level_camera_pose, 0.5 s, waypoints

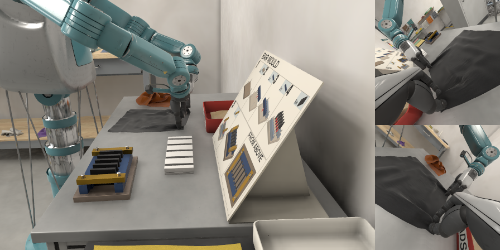R -39 368 1037, 0 100 0, 12 0 99, 0, tips 15 35 124, 16 57 126, 6 43 74. L -18 368 1189, -1 100 0, 8 0 100, 6, tips 15 -31 125, 15 -61 125, 6 -43 74. Base. Camera 383, -1 34 94, 100 3 0
R490592509500600500512500599000t500500500i500500500m500500500 L495592547499600500508500600006t500500500i500500500m500500500 B500500500

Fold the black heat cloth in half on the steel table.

R490593510499600500510500599000t501509499i502488499 L495593546499600500508500600000t500491500i500508500m500500501
